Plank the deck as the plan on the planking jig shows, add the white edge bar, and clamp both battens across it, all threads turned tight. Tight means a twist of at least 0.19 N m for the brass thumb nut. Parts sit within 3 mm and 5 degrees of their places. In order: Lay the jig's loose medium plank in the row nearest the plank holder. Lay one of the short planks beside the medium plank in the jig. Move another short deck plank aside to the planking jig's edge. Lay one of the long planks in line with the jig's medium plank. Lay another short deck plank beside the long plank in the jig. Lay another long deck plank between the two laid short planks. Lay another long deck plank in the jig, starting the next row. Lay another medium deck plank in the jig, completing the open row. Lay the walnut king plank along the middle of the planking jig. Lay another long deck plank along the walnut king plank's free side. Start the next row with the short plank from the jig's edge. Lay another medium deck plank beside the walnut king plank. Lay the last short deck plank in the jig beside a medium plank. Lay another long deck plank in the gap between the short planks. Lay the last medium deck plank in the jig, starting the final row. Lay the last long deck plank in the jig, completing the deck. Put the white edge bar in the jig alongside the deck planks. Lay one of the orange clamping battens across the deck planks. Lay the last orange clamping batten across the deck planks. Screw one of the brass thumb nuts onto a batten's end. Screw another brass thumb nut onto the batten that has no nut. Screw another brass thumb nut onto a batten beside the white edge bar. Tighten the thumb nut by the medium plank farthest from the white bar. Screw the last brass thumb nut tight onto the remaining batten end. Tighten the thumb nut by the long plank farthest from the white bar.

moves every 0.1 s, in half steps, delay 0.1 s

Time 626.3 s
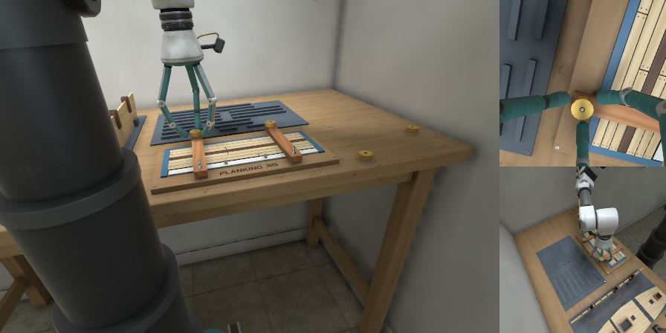C529 R465551387500600501518501402035t500476699i521512700m480512700e552473373

R500498498498364500500
R498498498500364500500
R498498498500364500500
R498498498500364500500
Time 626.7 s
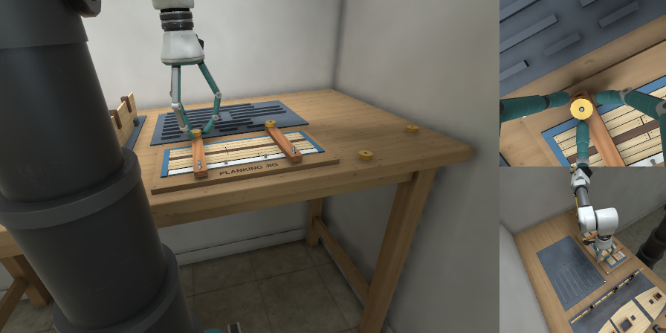C529 R465551387500600500585500447035t500476699i521512700m480512700e552467379

R498498498500366500500
R500498498500366500500
R498496498500364500500
R498496498500364500500
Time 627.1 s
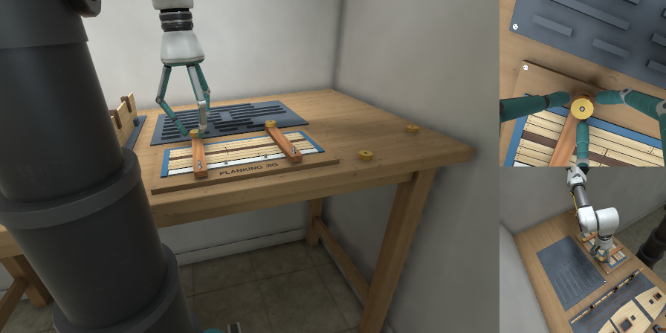C529 R465551387500600500597500526035t500476699i521512700m480512700e552461384

R498498498500364500500
R498498498498364500500
R498498498498364500500
R498498498500364500500
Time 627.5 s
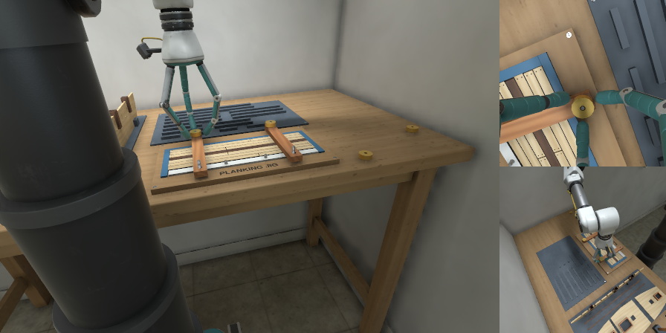C529 R465551387500600500546500589035t500476699i521512700m480512700e551456389

R498498498500364500500e495460525
R498498498500372500500
R498498498500410500500
hold
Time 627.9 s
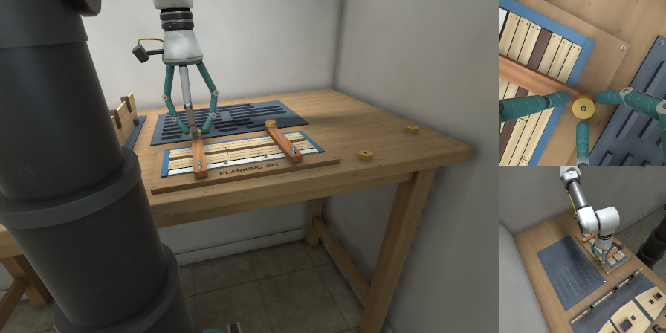C529 R465551387500600500468500595035t500476699i521512700m480512700e549450393

hold
hold
hold
Rt500503500i497499500m503499500
Rt500505500i495497500m505497500
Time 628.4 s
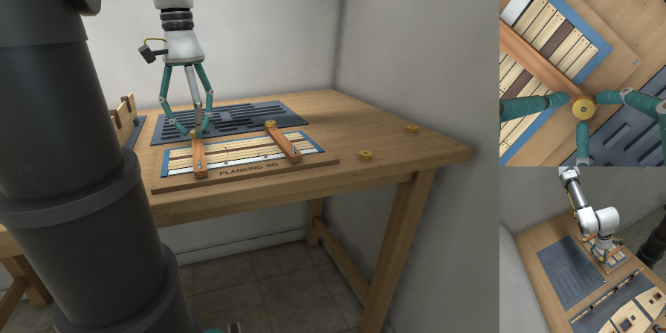C529 R465551387500600500458500591035t500476699i521512700m480512700e549450393

Rt500505500
Rt500505500i495497500m504497500
Rt500505500i495497500m505497500
Rt500505500i499500500m501500500
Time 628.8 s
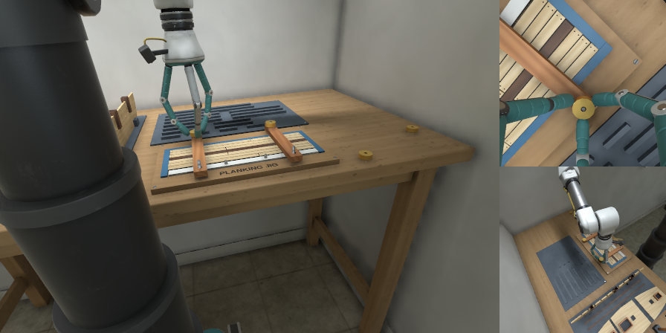C529 R465551387500600500458500591023t500483700i516509700m484509700e549450393

Rt500503499i495497498m505497498
Rt500507497i488493495m512494495
Rt500511495i483489493m517490493
hold
R498496498500506500500m516492494
R498496498500548500500
R498496498500594500500
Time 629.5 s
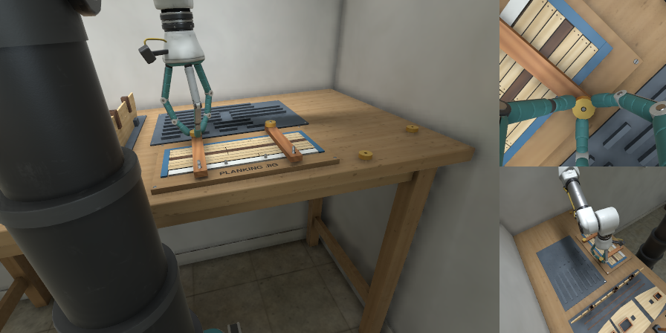C529 R465551387500600500460500592020t500485698i515508699m486508699e549450393

R498496498500628500500
R498496498500638498500i482492494
R498498498500642498500
R498498498500642500500
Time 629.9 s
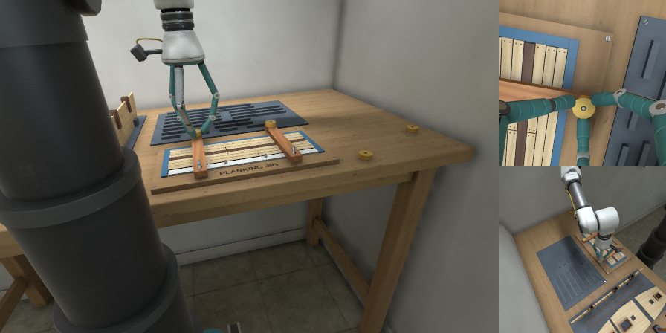C529 R465551387500600500533500594020t500484699i516507700m487508699e550456388

R498498498500644500500
R500498498500644500500
R500498500500644498500
R500496500500644498500i482493494m513492495
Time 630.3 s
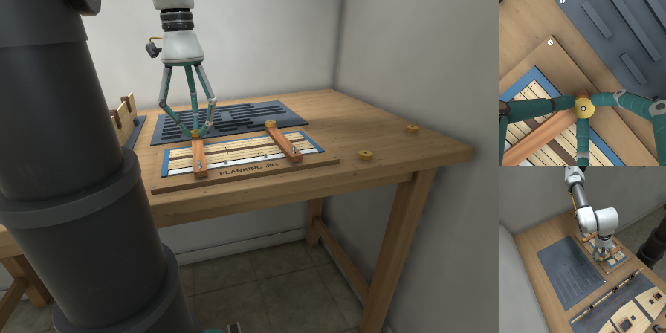C529 R465551387500600499594501535020t500484699i515507699m486508699e552462383

R500498498502644498500
R500498498502642500500
R500498498502642500500
R500498498500642500500
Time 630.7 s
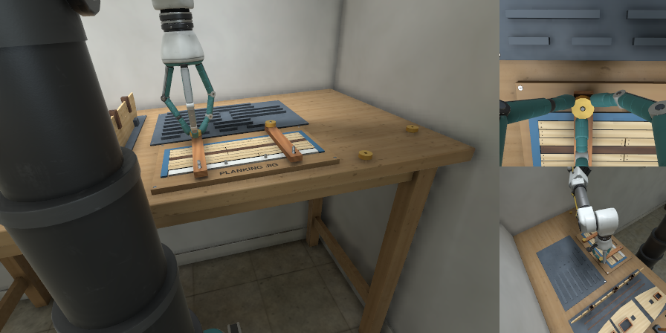C529 R465551387500600500587500451020t500484699i514508699m486507699e553468377

R500498498500644500500m516493495e502530468
R500498498500644498500
R501498496500644498500
R501498496500642500500
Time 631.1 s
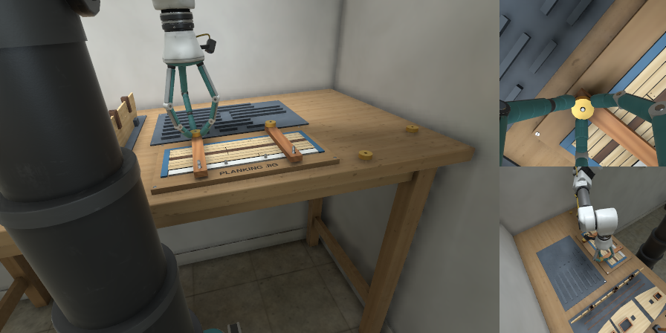C529 R465551387500600500519500402020t500484698i514508699m485507700e552475371

R501498496500642500500
R501498496500644500500
R499498496500644498500t500511497i485491494m517493494
R499498496500644498500
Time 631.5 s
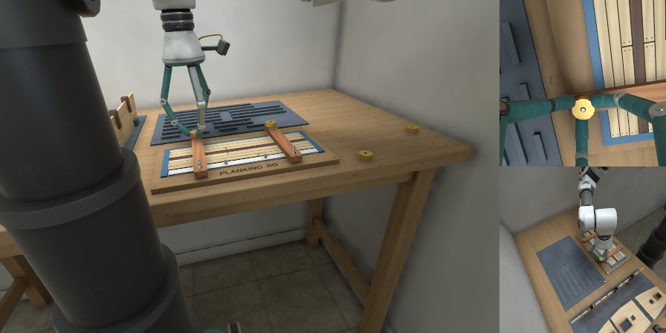C529 R465551387499600500437499423020t500485698i514509699m485508700e551482363

R499498496500642498500
R499498496500634500500
R499498496500594500500
R499498496500550500500
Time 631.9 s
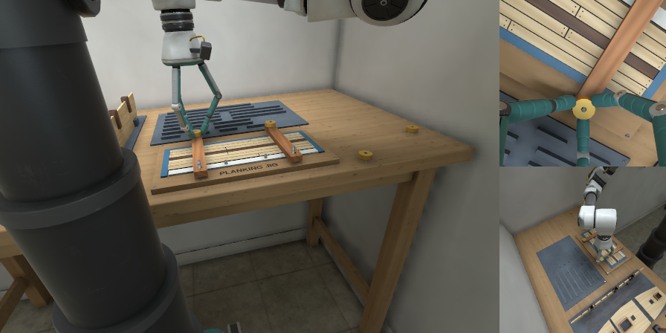C529 R465551387500600500400500495020t500485698i515508700m486509700e547489354

hold
hold
Rt500509497i483491493m516490493
Rt500507498i487493495m512493495
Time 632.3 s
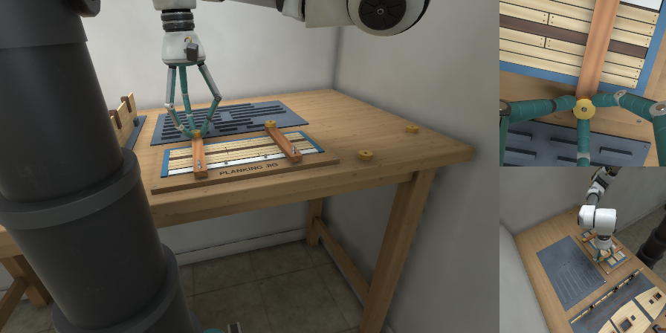C529 R465551387500600500400500509020t500485698i515508700m486509700e547490353

Rt500502500i496498499m504498499
Rt500499500i501500500m500501500
Rt500499500i501501500m499501500
Rt500498500i502501500m499501500
Rt500498500i502501500m499501500
Rt500495500i504502500m496503500
